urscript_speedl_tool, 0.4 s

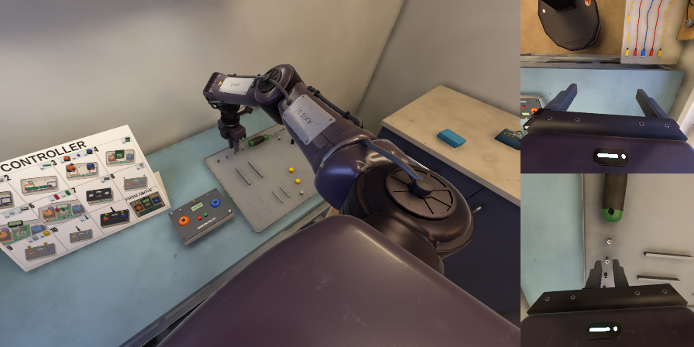R -107 605 617, 0 100 -1, 72 0 -69, 20. L -396 418 -79, 0 100 0, -85 0 -53, 110. Base. Head -46 52. Camera 650, 0 79 62, 100 0 0

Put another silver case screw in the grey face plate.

speedl(in_tool([-0.001, 0.001, 0.031, 0.01, 0.02, 0.00]), a=5) # right
rq_move(210) # right
speedl(in_tool([0.000, 0.000, 0.000, 0.00, 0.00, 0.00]), a=5) # left
rq_move(0) # left
set_base([0.000, 0.000, 0.000])
set_head([0.00, 0.00])
